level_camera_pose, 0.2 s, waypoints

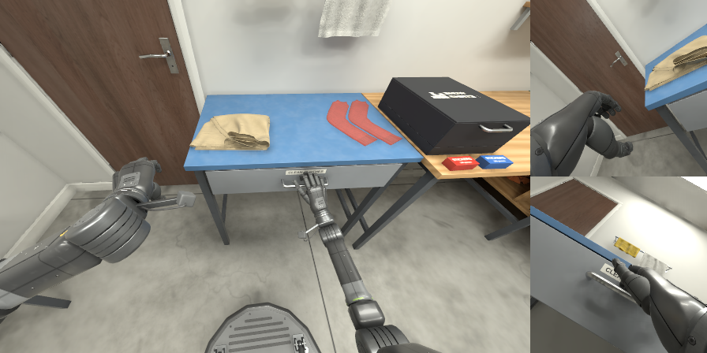R 157 560 458, -31 31 90, -10 -95 29, 0, tips 65 96 80, 23 80 105, 4 84 111, -13 78 105, -32 69 91. L -272 363 292, -19 87 46, 32 50 -81, 62, tips 15 -8 124, 21 -86 126, 4 -86 125, -12 -86 122, -27 -88 109. Base. Head -6 40. Camera 615, 1 75 66, 100 -2 0
R539640364469531590490405529000t500500500i500500500m500500500r500500500l500500500 L432591323481587546532550419062t500500500i500500500m500500500r500500500l500500500 B500500500 E500500

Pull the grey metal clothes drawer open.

R540643364469531590490405529000t500500499i500501500r500501501 L432591323481587546532550419063
